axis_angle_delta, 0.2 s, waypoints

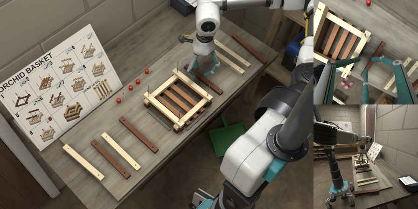R 425 -282 108, 0 1 -100, 0 -100 -1, 41, tips 0 -27 200, 24 14 200, -24 13 199. Base. Camera -75 430 1264, 38 -36 -85, -70 -71 -1

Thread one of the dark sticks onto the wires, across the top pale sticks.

position: 0.0 -3.8 -3.3; rotation: -0.79 -0.11 -0.60 0.6; thumb: 0.0 0.0 0.0; index: 0.0 -0.1 0.0; middle: 0.0 0.0 0.0
base: 0.0 0.0 0.0
